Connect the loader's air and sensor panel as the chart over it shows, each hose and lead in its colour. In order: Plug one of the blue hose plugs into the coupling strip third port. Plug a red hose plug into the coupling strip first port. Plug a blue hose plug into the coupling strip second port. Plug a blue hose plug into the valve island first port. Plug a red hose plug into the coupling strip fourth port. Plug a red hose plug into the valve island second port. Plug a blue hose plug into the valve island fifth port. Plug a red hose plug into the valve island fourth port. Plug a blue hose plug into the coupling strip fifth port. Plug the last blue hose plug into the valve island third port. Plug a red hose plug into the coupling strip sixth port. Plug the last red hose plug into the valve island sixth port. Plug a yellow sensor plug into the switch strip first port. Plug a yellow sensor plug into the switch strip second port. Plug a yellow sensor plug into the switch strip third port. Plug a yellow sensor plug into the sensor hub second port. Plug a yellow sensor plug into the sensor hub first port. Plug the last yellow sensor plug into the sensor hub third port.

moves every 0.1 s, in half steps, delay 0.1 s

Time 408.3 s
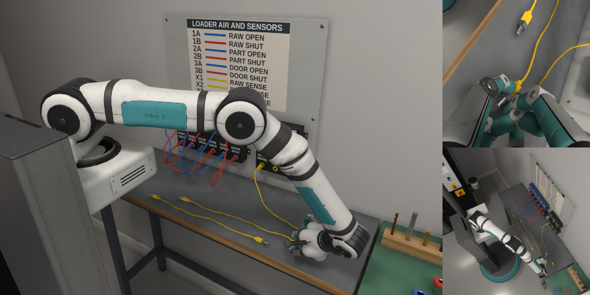C527 R557682443472567569576472558017t500486646i486504620m515522608r495507648l520507592e507565409

R530508474500512500500
R516506486
R505504493498504498500
hold
hold
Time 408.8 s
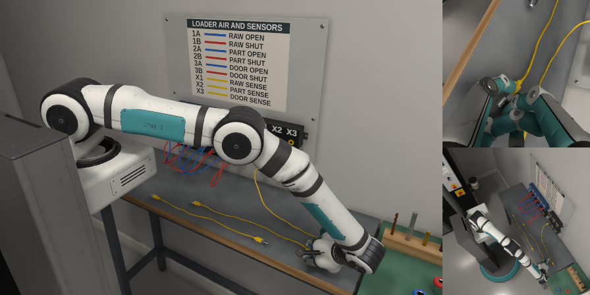C527 R562684439476567570580472554017t500486646i486504620m515522608r496508648l520507592e506570407

hold
Rt500494499r496505501
Rt500486502r495506501
R498498500t500486502r494506501
Rt500490500r494506501
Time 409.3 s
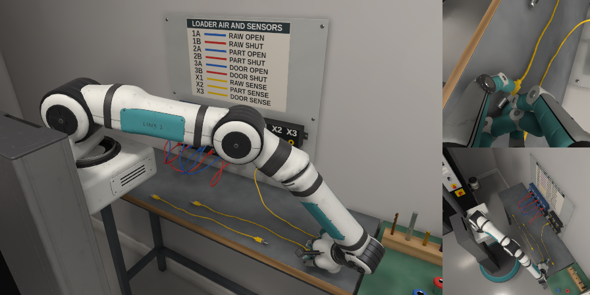C527 R562684439476567570580472554028t500476646i486504620m515522608r492512649l520507592e506570407

R498498500t500500498r495506500
Rt500505497r498504499
Rr500501498
hold
hold
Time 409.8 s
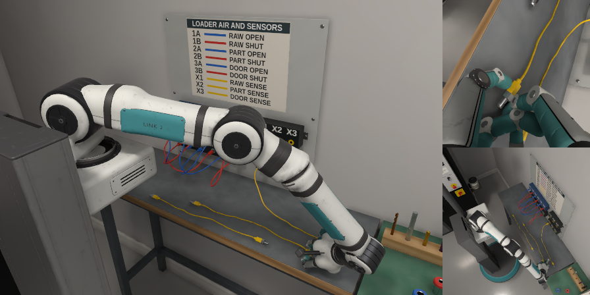C527 R562684439476567570580472554030t500478643i486504620m515522608r489516647l520507592e506570407

hold
hold
R496496501
hold
Rt500499500
Rr499500499
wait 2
R498492500
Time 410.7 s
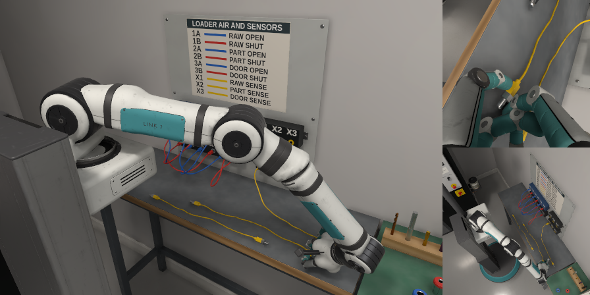C527 R561684439476567570580472554030t500478643i486504620m515522608r488516646l520507592e506569407

R496484499
R487474506500498500500
R476468515500496502500
R455468530500492502500
R433472543500490502500
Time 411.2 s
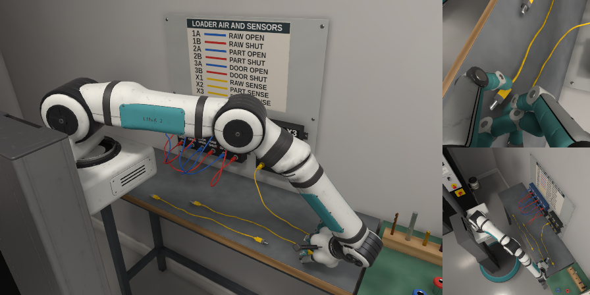C527 R558679441474567570579473555030t500478643i486504620m515522608r488516646l520507592e507559409

R420476551499486504500
R415478556497484504500
R413486558498482502500
R412492560500482502500
R412496562500480502500
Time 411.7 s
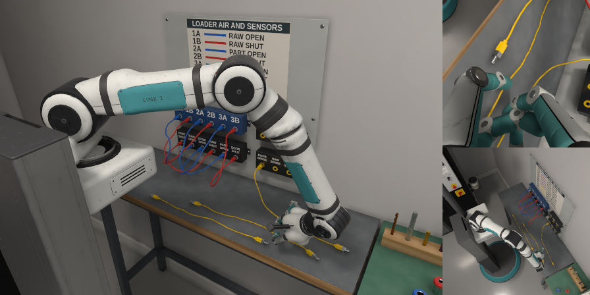C527 R535674456464567564571475566030t500478643i486504620m515522608r488516646l520507592e506543419

R414498562498480502500
R414500562498480502500
R414500562500480500500
R414500562500480500500
R414500560500480500500
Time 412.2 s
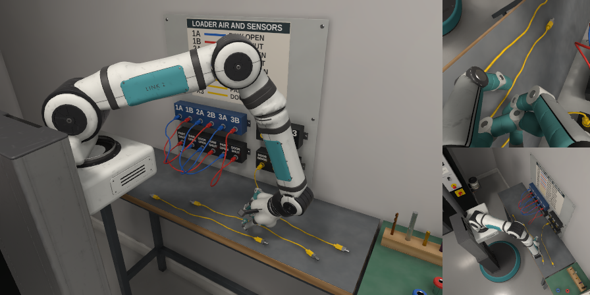C527 R511674473452568555557476579030t500478643i486504620m515522608r488516646l520507592e504536435

R414500560500480500500
R416502560498480500500
R422504561500484502500
R429506558500486502500
R438508552500488500500
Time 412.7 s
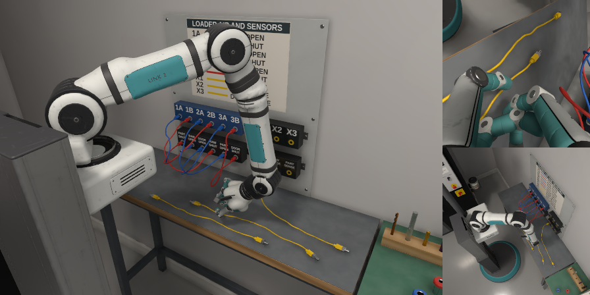C527 R489675490442568545543478588030t500478643i486504620m515522608r488516646l520507592e498535454

R449508547500492500500
R463506535502494500500
R477502521
R489500508
R496498501500500500500
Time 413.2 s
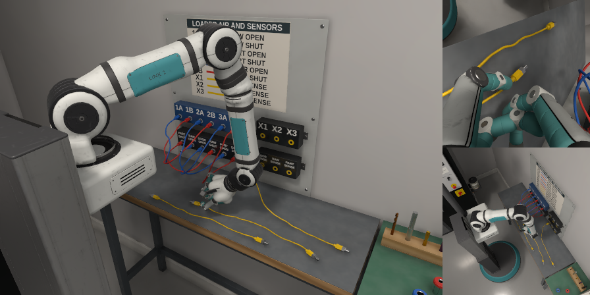C527 R478677500440568542537477590030t500478643i486504620m515522608r488516646l520507592e494536462

R500498498
hold
hold
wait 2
R500500498
hold
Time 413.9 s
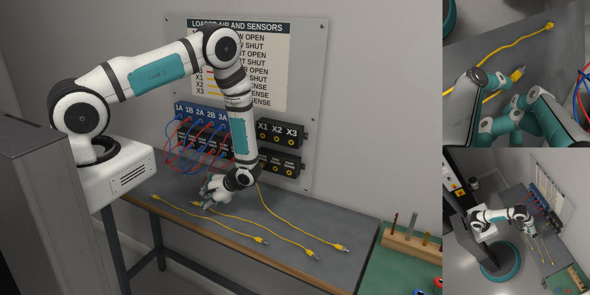C527 R478677500440568542537477590030t500478643i486504620m515522608r488516646l520507592e494536462

hold
hold
Rt500509500r504495500
Rt500508502
Rt500507501r503496500
Rt500505499
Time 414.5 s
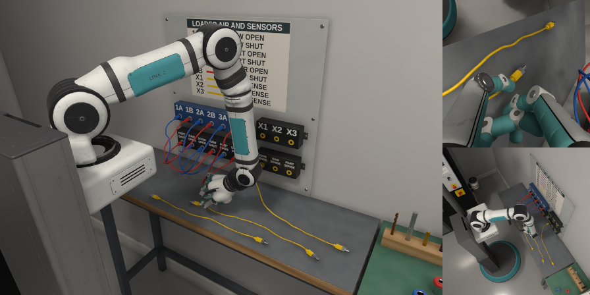C527 R478678500440568542537477590022t500485645i486504620m515522608r491512647l520507592e494536462

Rt500503498
hold
Rt500499500
Rt500499501
hold
Rt500499502
hold
Rt500499501
R498500500
R492508503502500498500
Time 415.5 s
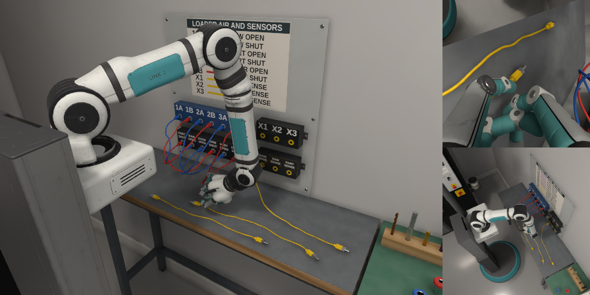C527 R478678500440568542537477590021t500486645i486504620m515522608r491512646l520507592e494536462

R483516508
R480520511502502498500
R482520512
R489512506502502498500
hold
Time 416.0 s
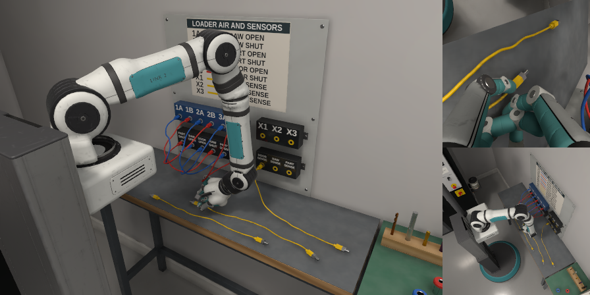C527 R474683503441568544537475589021t500486645i486504620m515522608r491512646l520507592e494540465

hold
R498498498
hold
R496506501
R492512503
R492510503
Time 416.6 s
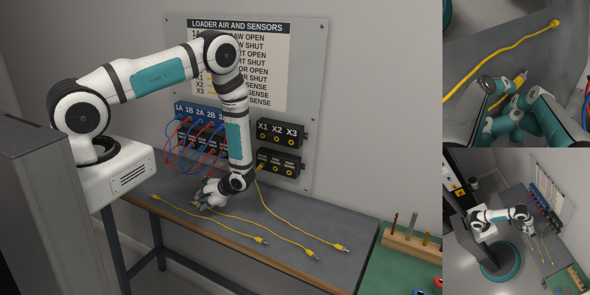C527 R473684503441568544538475589021t500486645i486504620m515522608r491512646l520507592e494541466

R493506503
hold
hold
hold
Rt500508500r505493499
